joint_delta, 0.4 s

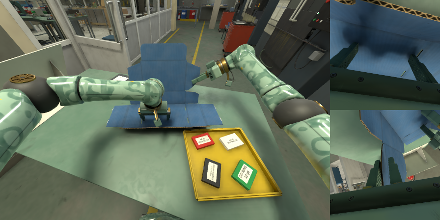R joints 85 25 -48 46 134 -98 -22, 683 -153 138, 11 79 -60, -93 29 21, 17. L joints 100 19 -101 97 100 -92 109, 535 46 17, 26 0 -97, -2 100 0, 110. Torso joints 254. Base. Head 0 46. Camera 181 0 440, 69 0 -72, 0 -100 0

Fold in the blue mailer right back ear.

R497563480533533498522505 L492504501498492509490499 E501500
